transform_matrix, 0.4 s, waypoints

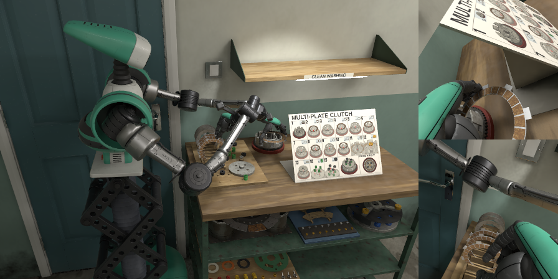R 384 5 216, -41 21 -89, 9 98 19, 4, tips 16 33 124, 16 60 126, 7 43 75, -10 40 66, -22 39 60. L 667 95 125, 5 4 -100, -96 -27 -6, 96, tips 16 20 117, 21 -116 119, 4 -113 120, -13 -117 116, -28 -107 100. Base. Camera 143 -1204 801, 15 88 -44, 99 -17 0
right matrix: -0.908 0.085 -0.411 0.384 -0.002 0.978 0.207 0.005 0.420 0.189 -0.888 0.216; gripper: 0.004; thumb: 0.016 0.033 0.124; index: 0.016 0.060 0.126; middle: 0.007 0.043 0.075; ring: -0.010 0.040 0.066; little: -0.022 0.039 0.060
left matrix: 0.273 -0.960 0.054 0.667 -0.962 -0.271 0.037 0.095 -0.021 -0.062 -0.998 0.125; gripper: 0.096; thumb: 0.016 0.020 0.117; index: 0.021 -0.116 0.119; middle: 0.004 -0.113 0.120; ring: -0.013 -0.117 0.116; little: -0.028 -0.107 0.100
base: 0.000 0.000 0.000

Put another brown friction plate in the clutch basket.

right matrix: -0.908 0.085 -0.411 0.384 -0.002 0.978 0.207 0.005 0.420 0.189 -0.888 0.217; thumb: 0.015 0.033 0.124; middle: 0.007 0.044 0.075; little: -0.021 0.039 0.060
left matrix: 0.273 -0.961 0.048 0.667 -0.962 -0.272 0.034 0.094 -0.019 -0.056 -0.998 0.124; thumb: 0.014 0.019 0.118; index: 0.021 -0.109 0.121; middle: 0.004 -0.114 0.120; ring: -0.012 -0.112 0.118
